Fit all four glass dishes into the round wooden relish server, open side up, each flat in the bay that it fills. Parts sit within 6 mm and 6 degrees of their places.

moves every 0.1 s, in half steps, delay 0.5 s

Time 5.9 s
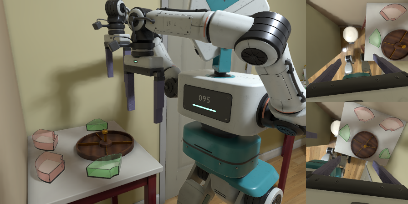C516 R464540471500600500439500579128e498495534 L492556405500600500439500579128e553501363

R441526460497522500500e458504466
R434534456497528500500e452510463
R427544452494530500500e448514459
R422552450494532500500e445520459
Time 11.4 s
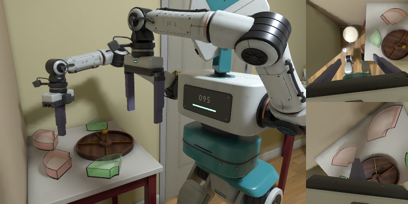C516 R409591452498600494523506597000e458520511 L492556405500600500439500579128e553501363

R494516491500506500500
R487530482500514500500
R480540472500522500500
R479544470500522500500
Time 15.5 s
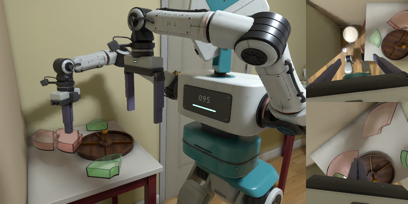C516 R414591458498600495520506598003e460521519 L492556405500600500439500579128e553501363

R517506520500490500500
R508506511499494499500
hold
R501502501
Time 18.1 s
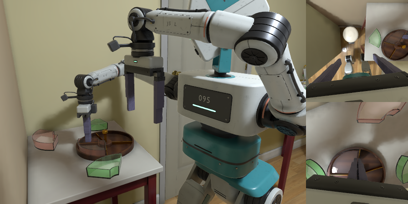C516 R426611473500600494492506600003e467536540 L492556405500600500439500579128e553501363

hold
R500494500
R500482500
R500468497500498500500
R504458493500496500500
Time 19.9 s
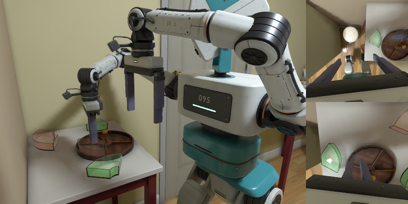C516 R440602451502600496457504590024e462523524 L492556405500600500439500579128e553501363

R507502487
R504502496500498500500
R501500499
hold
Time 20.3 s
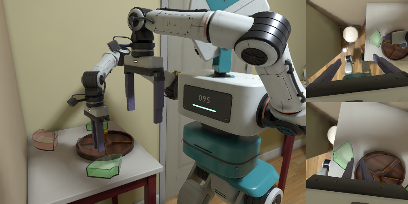C516 R448603437503600496438505579024e459518512 L492556405500600500439500579128e553501363

hold
R500514500
R500528500
R500536503
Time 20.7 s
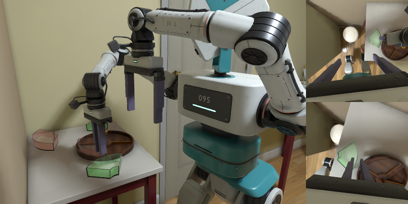C516 R450603434504600496434505575024e459518508 L492556405500600500439500579128e553501363

R499536501
R500528500
R501518499
R500508500
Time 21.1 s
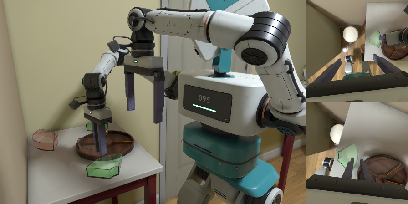C516 R450604434504600496434505575024e458518508 L492556405500600500439500579128e553501363

hold
hold
R500500500500500500476
hold
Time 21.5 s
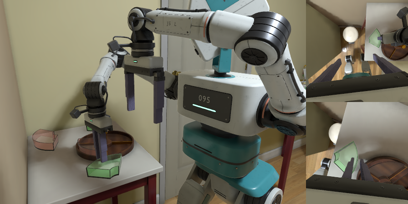C516 R450611434504600497434505575024e457520507 L492556405500600500439500579128e553501363

hold
hold
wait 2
R500492500500502500500
R501478501500506500500
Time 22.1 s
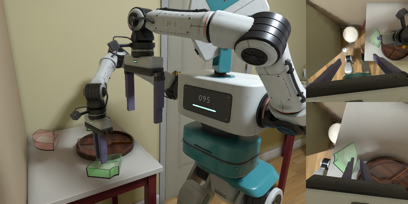C516 R450612434504600497434505575024e457520506 L492556405500600500439500579128e553501363

R503456503500512500500e508490517
R504432507500522500500
R507420510500530500500
R508420511500536500500
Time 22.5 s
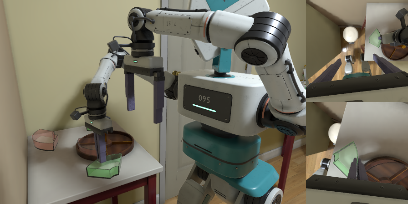C516 R450612434504600497434505575005e457520506 L492556405500600500439500579128e553501363

R510436510500538500500
R507458510500538500500
R508480511501538499500
R508492511500538497500
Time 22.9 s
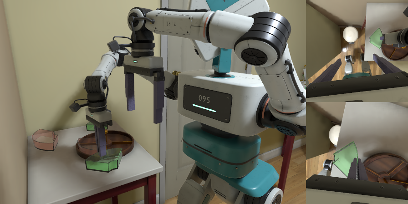C516 R451604435503600496442505581005e459518509 L492556405500600500439500579128e553501363

R508498511499538499500
R508500511500538500500
R508500511500538500500
R507500510500538500500e506498511
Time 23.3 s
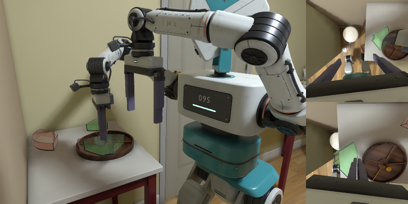C516 R453590437501600495466505594005e463512514 L492556405500600500439500579128e553501363

R508500511500538500500
R508500511500536500500
R510500510500536500500
R508500511500538500500
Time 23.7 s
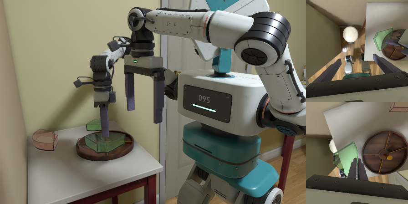C516 R455589439501600495495505600005e466510516 L492556405500600500439500579128e553501363

R508500511500538500500
R508500511500538500500
R508500511500538500500
R508500511500538500500
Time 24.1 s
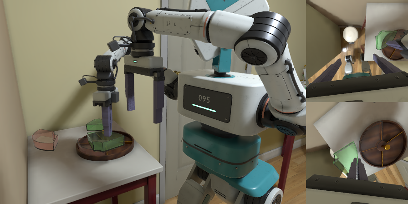C516 R456589442499600495523505597005e467509518 L492556405500600500439500579128e553501363

R508500511500538500500
R508502511500538500500
R508502511500538500500
R508500511500538500500
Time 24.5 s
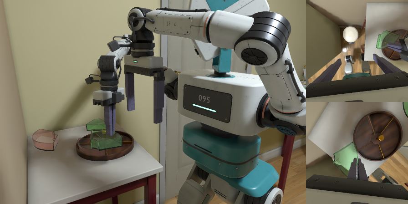C516 R458589444498600496550505587005e470507520 L492556405500600500439500579128e553501363

R508500511500538500500
R508500511500538500500e510494507
R508500511500538500500e510494507
R507500513500538500500e511492506
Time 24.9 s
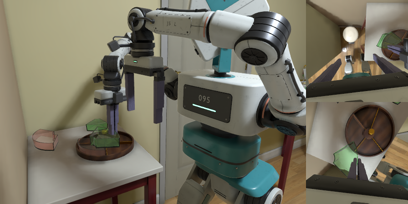C516 R460590447497600496573505569005e472505522 L492556405500600500439500579128e553501363

R507500513501538501500
R508502511501538501500
R508502511499536501500
R508500511499538501500e504506513
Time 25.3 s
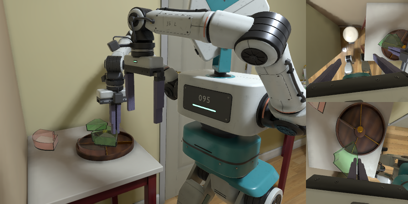C516 R462590449496600498589505545005e475503523 L492556405500600500439500579128e553501363

R510500513500538500500e497512511
R508500511501538499500e503502506
R508500511500538500500
R508500511500538500500
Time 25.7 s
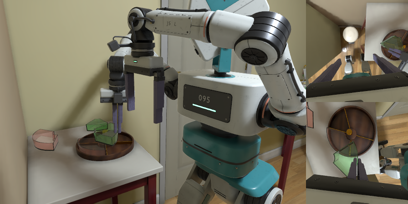C516 R464590452495600499598505517005e478501523 L492556405500600500439500579128e553501363

R510500513500538500500e506498506
R510500513501538501500e497508511
R508500511501534501500
R507500510500532500500
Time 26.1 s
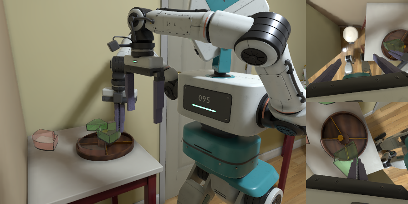C516 R465591454495600501599505489005e479502525 L492556405500600500439500579128e553501363

R507500507500526500500
R504500504500516500500
R501500501500508500500
hold
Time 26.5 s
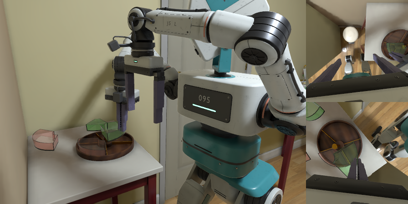C516 R467591457495600502592505461005e480501527 L492556405500600500439500579128e553501363

hold
hold
R499512501
R499526501
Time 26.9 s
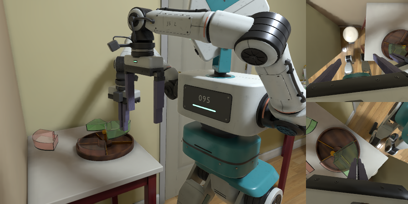C516 R469591459496600503583505444005e482500528 L492556405500600500439500579128e553501363

R500542500500502500500
R500552500
R501556501
R503552500e470518487
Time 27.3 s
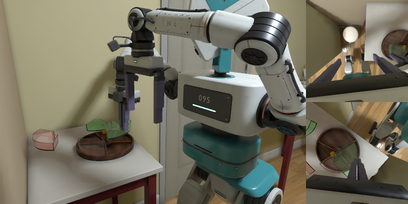C516 R469591459496600503582505443005e482500528 L492556405500600500439500579128e553501363

R500544500e467528496
R499534499e476522496
R500520500
R501510501
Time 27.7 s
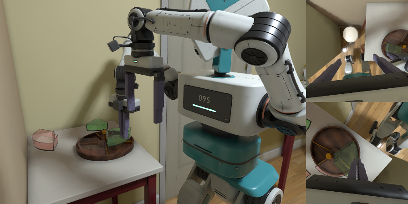C516 R469601459496600503581505442005e479501525 L492556405500600500439500579128e553501363

R500504500
R500502500
hold
hold
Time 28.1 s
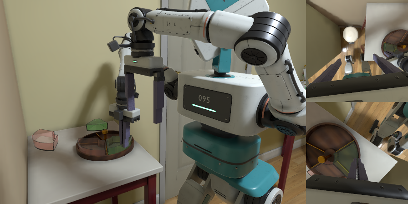C516 R469610459496600503581505442005e473505523 L492556405500600500439500579128e553501363

R500502500500500500519
hold
hold
hold
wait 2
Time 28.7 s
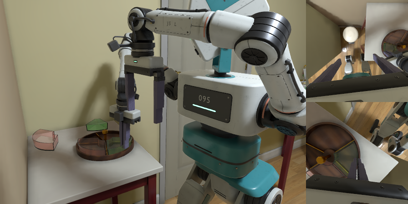C516 R469611459496600503581505442005e472506522 L492556405500600500439500579128e553501363

R500490500
R500472500
R497452500
R492436503500498500500
R477438506500492500500
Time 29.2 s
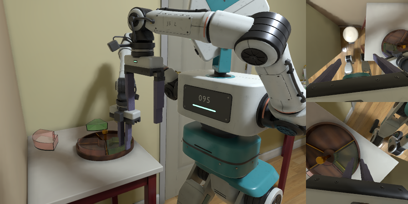C516 R469611459496600503581505442024e472506522 L492556405500600500439500579128e553501363

R458458508501488499500
R438480511501482499500
R422494515501478501500
R411502518501474501500
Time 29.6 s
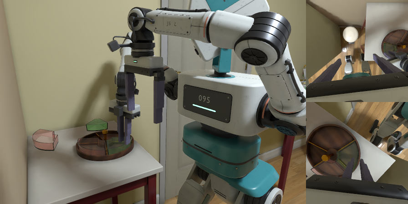C516 R468604459496600502582505442024e475505525 L492556405500600500439500579128e553501363

R408506518500474500500
R408508518500474500500
R407508519501472501500
R407510519500472503500
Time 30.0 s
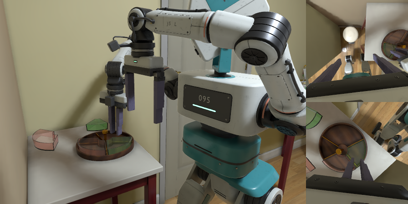C516 R458596461496600502587504452024e476507530 L492556405500600500439500579128e553501363

R408512518500474503500
R407512517500474503500
R407510517501472501500
R408510518501472501500
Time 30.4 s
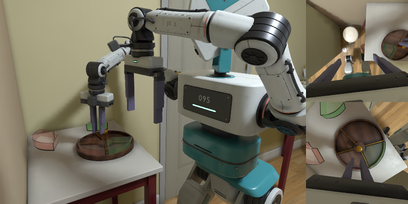C516 R438597465496600501595504470024e472514531 L492556405500600500439500579128e553501363

R408510515500472503500
R411510515499474501500
R419510515499476501500
R433508512500480503500
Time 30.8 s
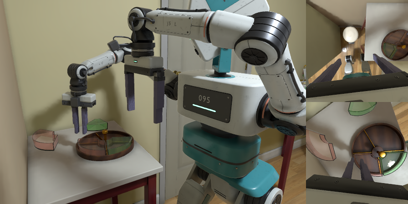C516 R418599469496600500599504489024e467517528 L492556405500600500439500579128e553501363

R449506508500486503500
R467504504500490503500
R483504503
R493502501
